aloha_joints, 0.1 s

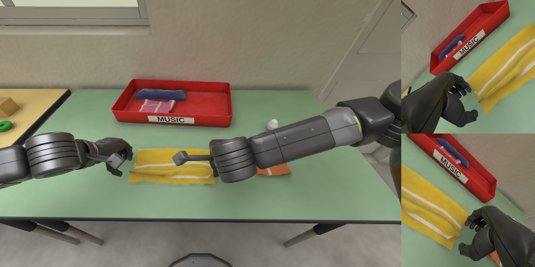R joints 104 26 -106 129 51 -86 107, 413 -45 68, 0 0 -100, 100 0 0, 41, tips 15 19 124, 21 75 125, 4 75 125, -12 76 122, -27 77 109. L joints 93 73 -94 136 50 -66 63, 416 243 69, 0 1 -100, -99 14 1, 42, tips 14 -19 124, 21 -75 125, 4 -75 125, -12 -75 122, -27 -77 109. Torso joints 208. Base. Head 0 40. Camera 140 1 514, 68 0 -74, 0 -100 0
[1.623, 1.272, -1.643, 2.370, 0.881, -1.156, 1.107, 0.44, 0.014, -0.019, 0.124, 0.021, -0.075, 0.125, 0.004, -0.075, 0.125, -0.012, -0.075, 0.122, -0.027, -0.077, 0.109, 1.823, 0.461, -1.842, 2.243, 0.889, -1.504, 1.876, 0.43, 0.015, 0.019, 0.124, 0.021, 0.075, 0.125, 0.004, 0.075, 0.125, -0.012, 0.076, 0.122, -0.027, 0.077, 0.109, 0.208, 0.000, 0.000, 0.000, 0.001, 0.698]

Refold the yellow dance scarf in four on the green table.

[1.618, 1.274, -1.638, 2.379, 0.870, -1.164, 1.146, 0.44, 0.015, -0.018, 0.124, 0.021, -0.075, 0.125, 0.004, -0.075, 0.125, -0.012, -0.075, 0.122, -0.027, -0.077, 0.109, 1.828, 0.498, -1.837, 2.223, 0.890, -1.426, 1.784, 0.43, 0.015, 0.019, 0.124, 0.021, 0.075, 0.125, 0.004, 0.075, 0.125, -0.012, 0.075, 0.122, -0.028, 0.077, 0.109, 0.208, 0.000, 0.000, 0.000, 0.002, 0.698]
